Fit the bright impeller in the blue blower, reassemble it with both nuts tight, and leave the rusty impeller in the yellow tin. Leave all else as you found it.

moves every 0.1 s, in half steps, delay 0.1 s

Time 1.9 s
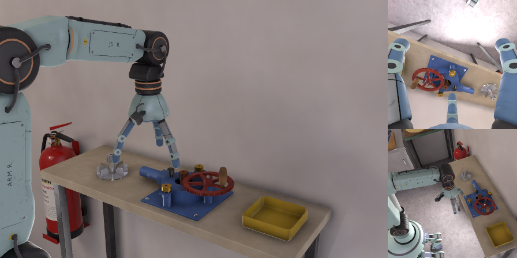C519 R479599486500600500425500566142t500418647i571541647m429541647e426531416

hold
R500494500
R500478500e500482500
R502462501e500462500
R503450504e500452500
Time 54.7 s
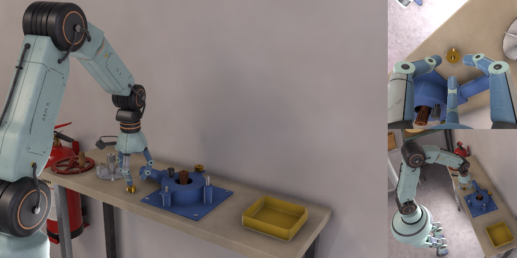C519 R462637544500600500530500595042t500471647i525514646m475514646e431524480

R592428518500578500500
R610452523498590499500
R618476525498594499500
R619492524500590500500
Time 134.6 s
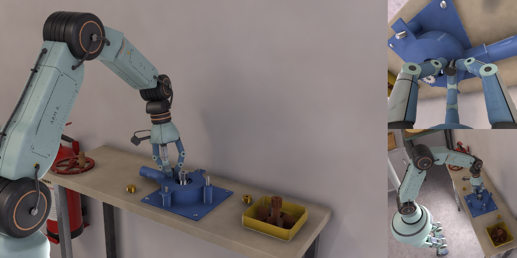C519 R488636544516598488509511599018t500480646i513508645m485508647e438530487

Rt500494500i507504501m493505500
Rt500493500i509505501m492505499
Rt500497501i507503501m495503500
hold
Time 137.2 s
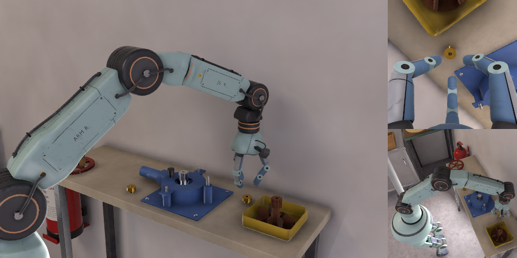C519 R544637526500600500401500511042t500471647i525514647m475514647e472550484

hold
hold
hold
R499512502t500502499i497498499m502499499
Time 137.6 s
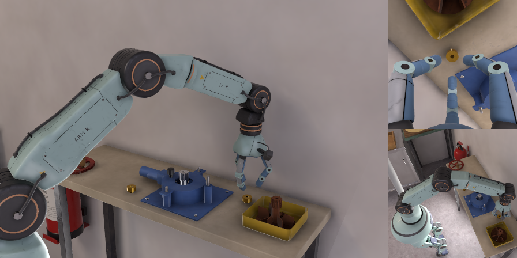C519 R544638526499600500401499510042t500471647i525514647m475514647e472550484

R499526502t500507498i491495497m508495497
R499542502t500503499i496498499m503498499
R497548501t500507498i491495497m509495497
R497542501t500498501i504502502m497502502
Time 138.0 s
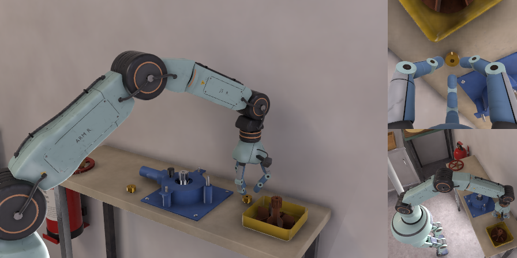C519 R544646526499600500401499510029t500476645i518511645m481511644e473552485

R500524500
R500512500m495503502
hold
hold
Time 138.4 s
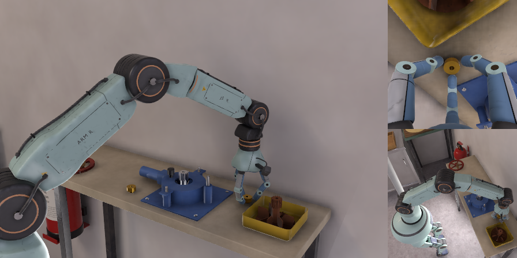C519 R544649527500600500401500510036t500474646i523513647m477513646e474553486

Rt500504500i495497500m504498500
hold
Rt500504500i495497499m504498500
Rt500504500i495497499m504498500
Rt500504500i495497500m504498500
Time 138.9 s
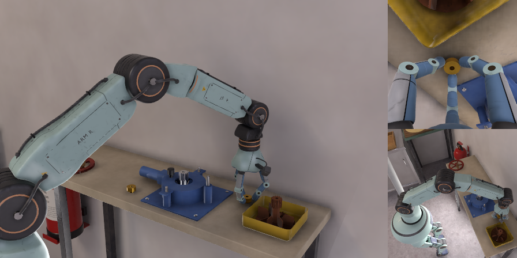C519 R544649527500600500401500510027t500478646i518510647m481511646e474553486

Rt500499500i499500500m504498500
Rt500502499i497498498m503498499
Rt500509496i489494494m510494495
Rt500513495i485492492m513493493
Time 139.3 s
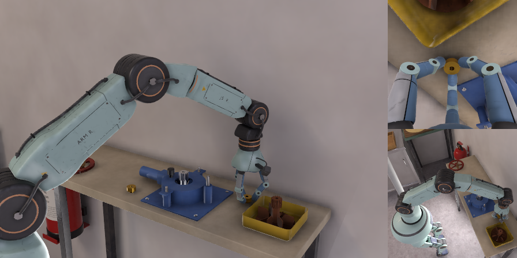C519 R544649527500600500401500510024t500478647i517510647m483510647e474553486

Ri486492493
Rt500510496
Rm512492493
hold
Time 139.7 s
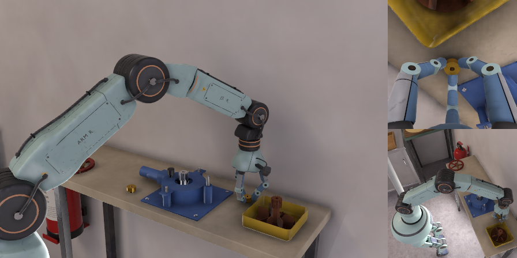C519 R544649527500600500401500510022t500480646i516509646m484510646e474553486

hold
R500484500
R496464502500498500500
R481440514500486500500
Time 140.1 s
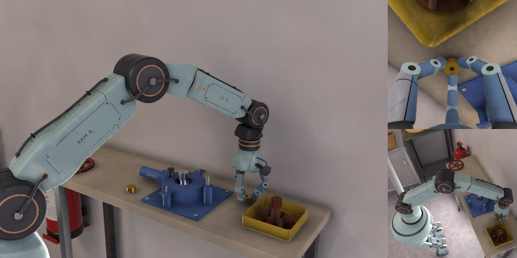C519 R544647527500600500400500510022t500480646i516509646m484509646e473552485

R462428528500470500500t500511495
R436438549500452500500t500512494i484490491m514491492
R414458565500440500500t500514494i482489490m516490491
R405474571499438502500t500514493i481489489m517490490
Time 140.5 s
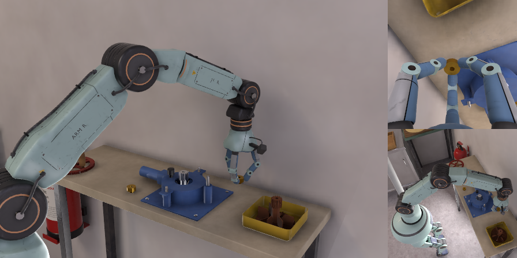C519 R533634535500600500402500483022t500480646i516509646m484509646e464544487

R406480570499440502500
R420488560501452503500
R435494548502466501500
R457498532500482500500
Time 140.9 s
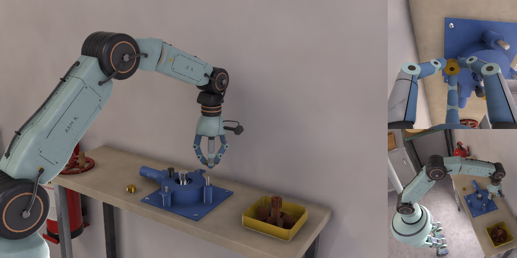C519 R515630549499600500416499446021t500481646i516509646m484510646e455541491

R475500519500490500500t500512495i484491491m514491492
R489500509t500509496i487492493m511492494
hold
R500500500t500510496
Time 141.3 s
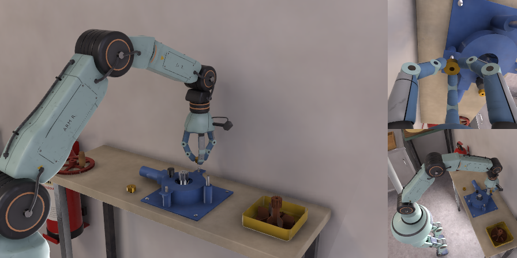C519 R510630553500600500420500440022t500480646i516509646m484509646e453540492

Rm511493494
hold
R500502500
R500506500
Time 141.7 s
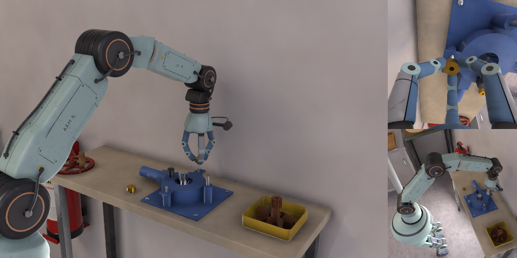C519 R510630553500600500420500440022t500480646i516509646m484509646e453540492

R500508500
R500510500
R500510500
R500510500
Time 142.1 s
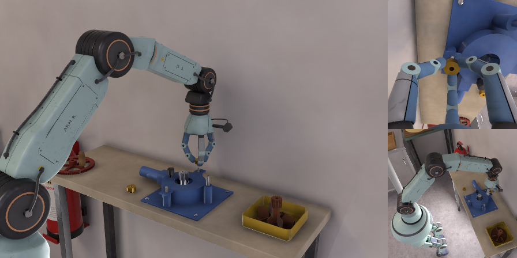C519 R510632553500600500420500440022t500480646i516509646m484509646e454541493

R500508500
R500508500
R500510500
R500510500
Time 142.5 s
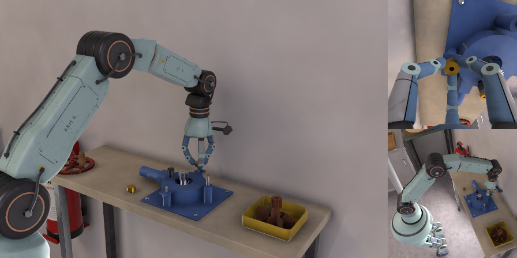C519 R510634553500600500420500440022t500480646i516509646m484509646e454541493

R500510500
R500508500
hold
R502504501t500512495i486491492m513492493
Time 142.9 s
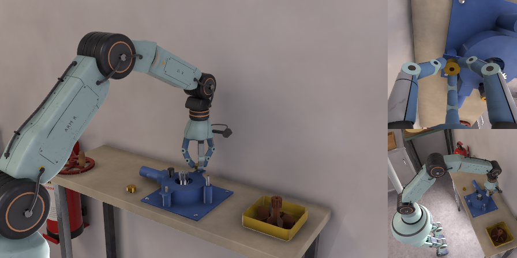C519 R510636553500600500420500440022t500480646i516509646m484509646e454542493

Rt500513494i484490491m515491492
Rt500514493i482488489m517489490
R500504500500508500500
R500502500500546500500
R502500501500586500500i482489490
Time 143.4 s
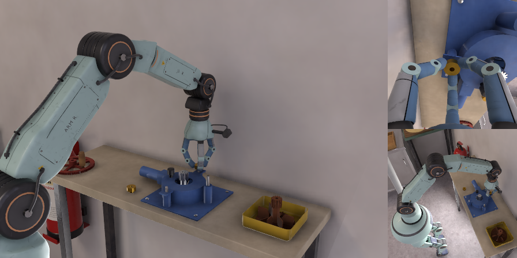C519 R509636553500600500412500452021t500481646i516509646m484510646e454542493

R502500501500604500500
R500500500500608500500
R500500500500608500500
R500500500500608500500
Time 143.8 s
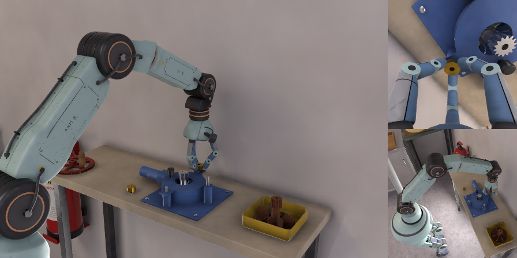C519 R510636553500600500404500529021t500481646i516509646m484510646e454542493

R500500500500608500500
R500500500500610500500
R501500498500608500500
R501500498500608500500
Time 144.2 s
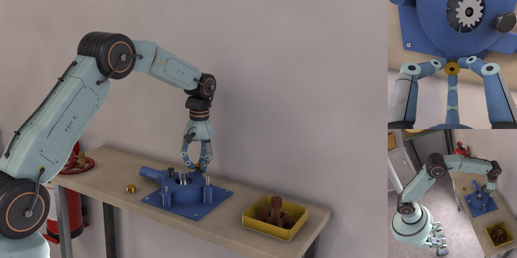C519 R510636553500600500455500589021t500481646i516509646m484510646e454542493

R500500500500608500500
R500500500500608500500
R500500500500608500500
R500500500500610500500
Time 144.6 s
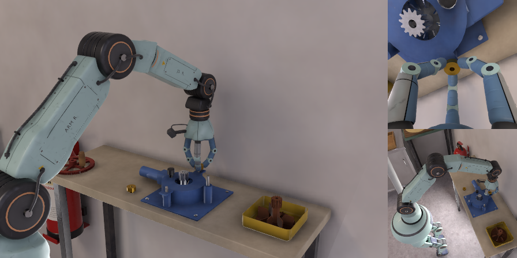C519 R510636553500600500533500594021t500481646i516509646m484510646e454542493

R500500500500608500500
R498500499500606500500
R498500499500606500500
R500500500500608500500
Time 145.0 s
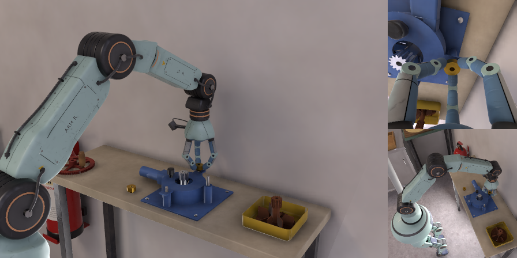C519 R510636553500600500591500541021t500481646i516509646m484510646e454542493

R500500500500604500500
R498500499500596500500t500511495i485492492m512491493
R500500500500562500500t500504499i495497498m504497498
R499500502500528500500t500499500i501500500m499500500
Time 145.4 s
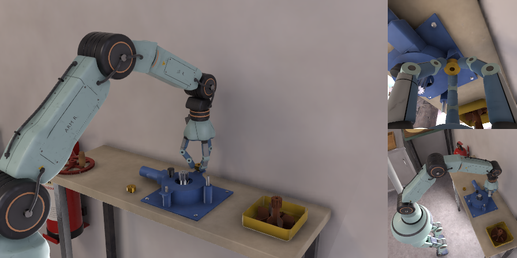C519 R510636553499600500597501477022t500480646i516509646m484510646e454542493

Rt500497500i503501500m497501500
Rt500497500i503502500m497501500
Ri502501500
hold
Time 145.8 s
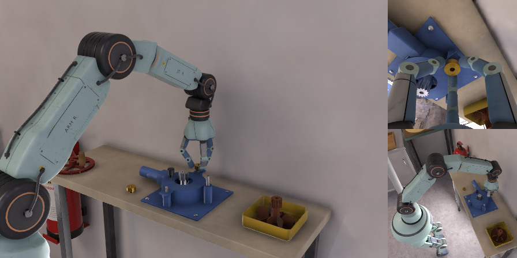C519 R510636553500600500596500473029t500477646i520511646m481512646e454542493

R501500498500494500500i502501500m499501500
R501500498500456500500t500499500m499501500
R500500500500414500500m498501500
R500500500500394500500t500499500i501501500
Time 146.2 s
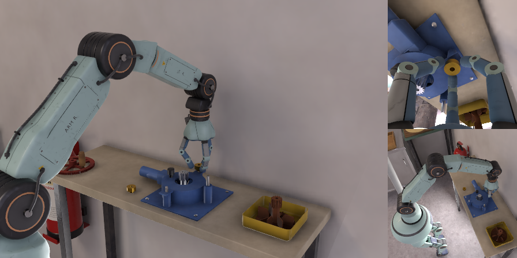C519 R510636553500600500600500506032t500476646i521512646m480512646e454542493

R500500500500394500500t500499500
R500500500500394500500
R500500500500392500500
R500500500500392500500
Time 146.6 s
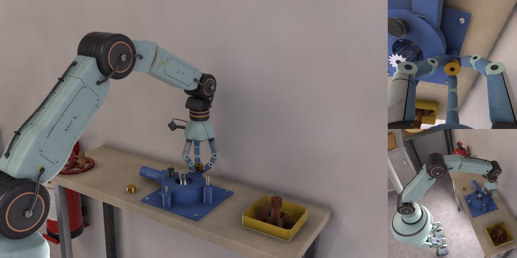C519 R510636553500600500565500576033t500475646i522512647m479513646e454542493

R500500500500392500500
R500500500500392500500
R500500500500392500500
R500500500500392500500
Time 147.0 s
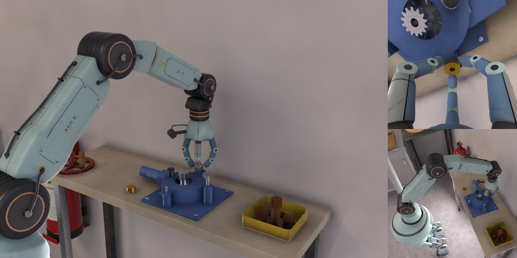C519 R510636553500600500490500599034t500475646i522512647m478513646e454542493

R500500500500392500500
R500500500500392500500
R500500500500390500500
R500500500500390500500
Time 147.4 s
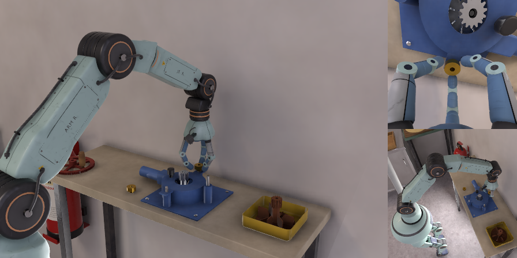C519 R510636553500600500420499560034t500475646i522512647m478513646e454542493

R500500500500394500500
R500500500500392500500
R500500500500392500500t500504500i496498500m503498500
R500500500500392500500
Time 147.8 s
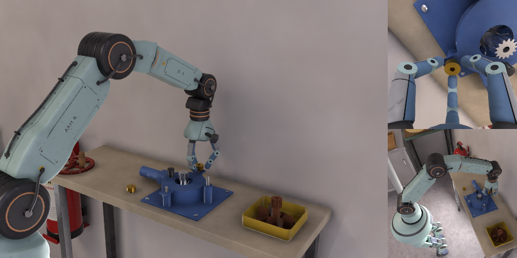C519 R510636553499600500401499484032t500476646i521512647m479513646e454542493

R500500500500400500500t500504500i496498500m503498500
R500500500500436500500t500504500i496498500m503498500
Rt500499500i496497500m503498500
Rt500499500i500499500m504498500
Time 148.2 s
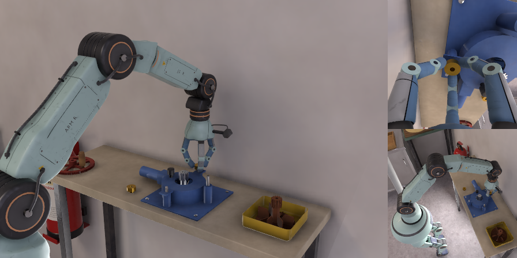C519 R510636553499600500420500440025t500480647i517510647m482510647e454542493

R500500500500500500500t500506498i493496497m506497498
Rt500512495i486492492m513493493
R500500500501508498500
R500500500501544498500m512493493
R500500500500586500500
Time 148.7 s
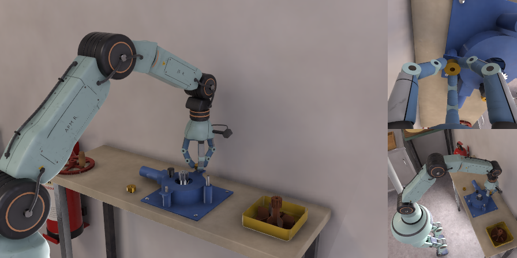C519 R510636553500600500416500446022t500481646i516509646m484510646e454542493

R500500500500604500500
R500500500500606500500t500511495i485492492m513492493
R500500500500608500500t500513494i483491490m515491491
R500500500500610500500t500514493i481490489m517490490
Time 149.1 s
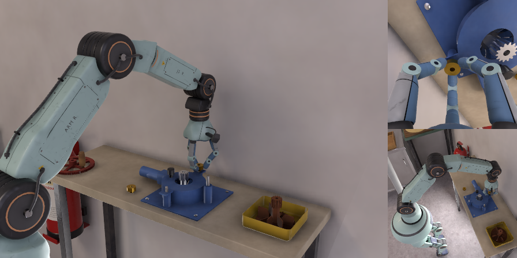C519 R510636553500600500402500519022t500481646i516509646m484510646e454542493

R500500500500608500500
R500498500500608500500
R500498500500608500500t500514494
R500500500500608500500
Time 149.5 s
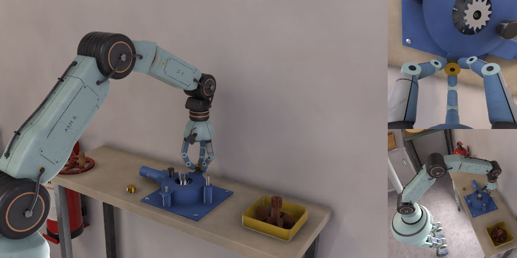C519 R510636553500600500446500584021t500481646i516510646m484510646e454542493

R500500500500608500500
R500500500500606500500
R500500500500608500500
R500500500500608500500
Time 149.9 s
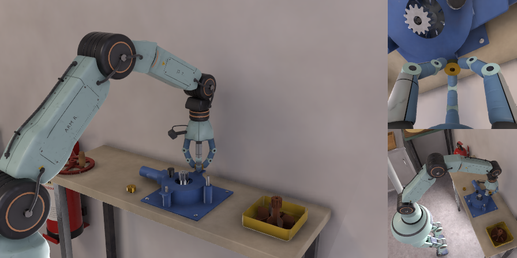C519 R510636553500600500523500597021t500481646i516510646m484510646e454542493

R500500500500610500500
R500500500501608498500
R500500500501608498500
R500498500500608500500
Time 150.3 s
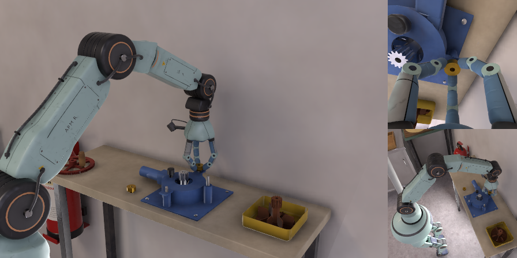C519 R510636553500600500587500549021t500481646i516510646m484510646e454542493

R500500500500602500500
R500500500500594500500t500511495i486492492m513493493
R500498500500562500500t500504498i495497498m505498498
R500500500500528500500t500499500i501501500m499500500
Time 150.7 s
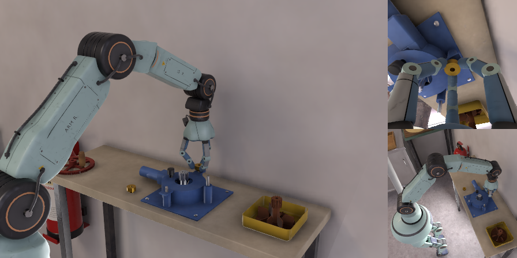C519 R510636553500600500598500480022t500481646i516510646m483510646e454542493

R500500500500508500500t500497500i502502500m497501500
Rt500496500i503502500m497501500
hold
Ri502501500
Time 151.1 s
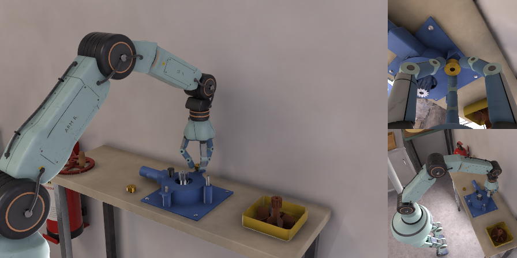C519 R510636553500600500596500473029t500477646i519512646m481511646e454542493

R500500500500492500500t500499500i502501500m499501500
R500500500500456500500t500499500
R500500500500416500500m499501500
R500500500500396500500
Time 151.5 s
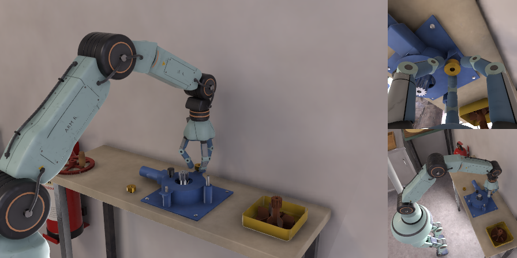C519 R510636553500600500600500496032t500476646i521513646m479512646e454542493

R500500500500392500500
R500500500500392500500
R500500500500392500500
R500500500500392500500
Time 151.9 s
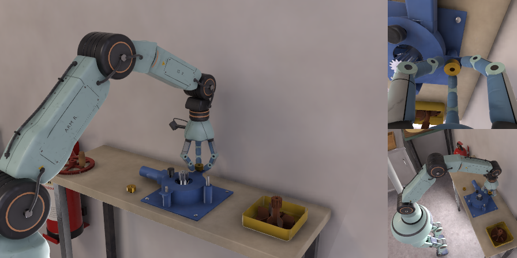C519 R510636553500600500572500569033t500476646i521513646m479513646e454542493

R500500500500392500500
R500500500500390500500
R500500500500392500500
R500498500500394500500
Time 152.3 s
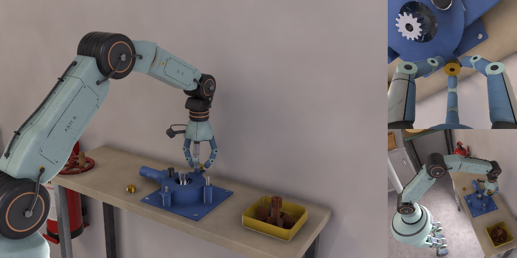C519 R510636553500600500499500600033t500476646i521513646m479513646e454542493

R500498500500392500500
R500500500500392500500
R500500500500392500500
R500500500498392499500
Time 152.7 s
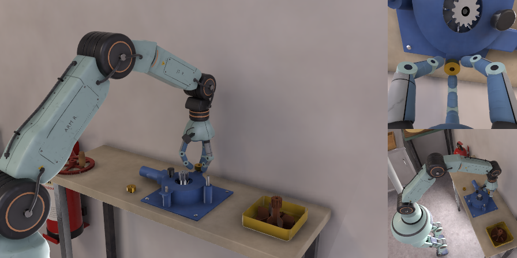C519 R510636553500600501427499568033t500476646i521513646m479513646e454542493

R500500500498392499500
R500500500500392500500
R500500500500394500500t500504500i496497500m503498500
R500500500500394500500
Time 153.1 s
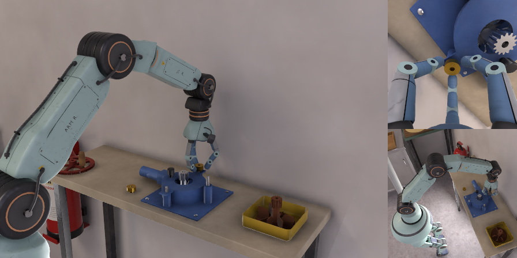C519 R510636553500600500400500494033t500476646i521513646m479513646e454542493

R500500500500398500500t500504500i496497500
R500500500500436500500t500504500i496498500m503498500
R500500500500478500500t500499500i499500500m503498500
Rt500501500i498498499m501500500
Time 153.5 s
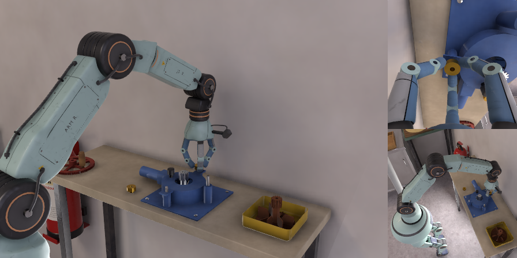C519 R510636553500600500420500440025t500480647i517511647m482510646e454542493

Rt500507497i492494495m507496496
R500500500500508500500t500510496i489492494m510495495
R500500500500544500500t500510495i487492493m511494494
R500500500500584500500t500510495i487491493m512494494
